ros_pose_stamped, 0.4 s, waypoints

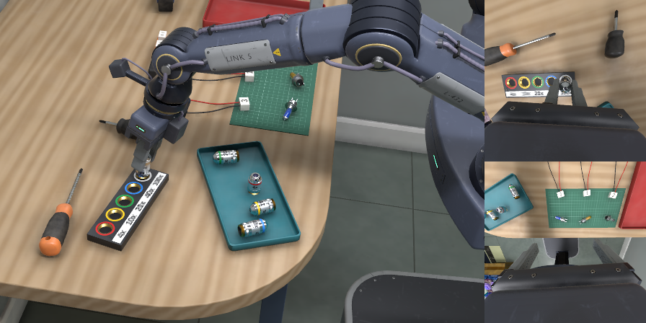R 423 -88 226, 0 0 -100, 0 -100 0, 110. L 685 152 54, 26 -2 -97, -41 -91 -9, 22. Camera 519 1147 944, 0 -75 -66, -100 -6 7
right_pose: {position: {x: 0.4232, y: -0.0883, z: 0.2261}, orientation: {x: 1.000, y: 0.000, z: -0.001, w: 0.000}}
right_gripper: {position: 0.1100}
left_pose: {position: {x: 0.6853, y: 0.1521, z: 0.0542}, orientation: {x: -0.968, y: 0.216, z: -0.130, w: 0.017}}
left_gripper: {position: 0.0223}

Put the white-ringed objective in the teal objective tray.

right_pose: {position: {x: 0.4234, y: -0.0886, z: 0.2257}, orientation: {x: 1.000, y: 0.000, z: -0.001, w: 0.000}}
left_pose: {position: {x: 0.6842, y: 0.1495, z: 0.0598}, orientation: {x: -0.967, y: 0.217, z: -0.129, w: 0.019}}
left_gripper: {position: 0.0178}
